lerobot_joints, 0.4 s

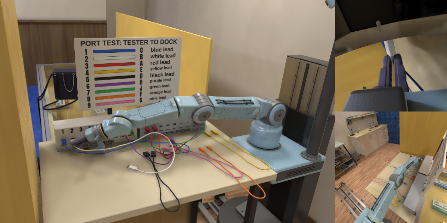R joints -4 75 -23 29 -7 17 106, 955 -53 55, 88 -22 -43, -44 -1 -90, 5. Torso joints 428. Base. Camera 1057 973 599, -39 -84 -38, -91 41 5
{"j1.pos": -4.1, "j2.pos": 75.4, "j3.pos": -23.3, "j4.pos": 28.6, "j5.pos": -6.6, "j6.pos": 17.3, "j7.pos": 106.2, "grip.pos": 7, "t1.pos": 428.0, "forward.pos": 0.0, "left.pos": 0.0, "turn_left.pos": 0.0}

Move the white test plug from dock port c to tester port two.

{"j1.pos": -3.1, "j2.pos": 75.5, "j3.pos": -22.2, "j4.pos": 28.3, "j5.pos": -6.4, "j6.pos": 17.0, "j7.pos": 105.1, "grip.pos": 0, "t1.pos": 428.0, "forward.pos": 0.0, "left.pos": -0.1, "turn_left.pos": 0.0}
